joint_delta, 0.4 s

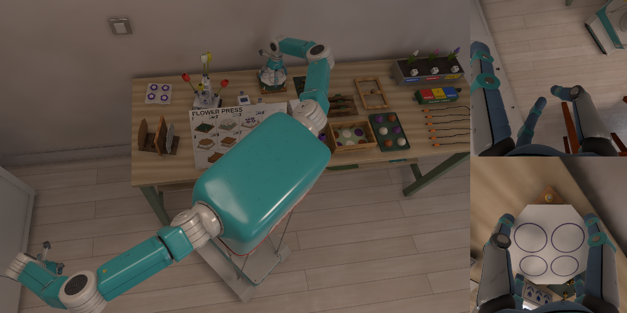R joints 53 75 -83 61 105 -60 118, 435 -614 68, -1 0 -100, -58 -81 0, 126, tips 0 -72 124, 73 0 123, 0 73 123, -72 0 123. L joints 33 95 -65 70 -70 63 -109, 325 701 130, -1 -1 -100, 2 -100 1, 14, tips 0 14 123, 96 0 108, 0 -14 123, -96 0 108. Torso joints 587. Base. Camera -193 380 1390, 29 -34 -89, -71 -70 4

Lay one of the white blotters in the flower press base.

R495489501484502498487490t500505501i491498503m500491503r508498503 L500500500500500500500501t500500500i499500501m500500500r500500501
